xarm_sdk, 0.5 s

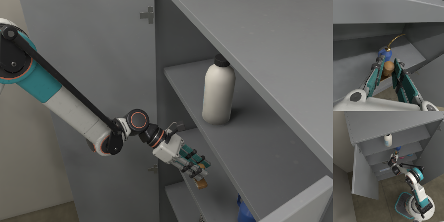R 551 -454 220, 16 -80 -58, -98 -20 0, 27. Camera -158 -683 1050, 70 34 -63, 44 -90 0
arm.set_servo_cartesian([550.7, -453.8, 220.4, -180.0, -54.8, -78.8])
arm.set_gripper_position(189)

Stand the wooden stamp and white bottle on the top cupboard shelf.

arm.set_servo_cartesian([492.0, -441.6, 320.3, -180.1, -54.8, -75.1])
arm.set_gripper_position(99)
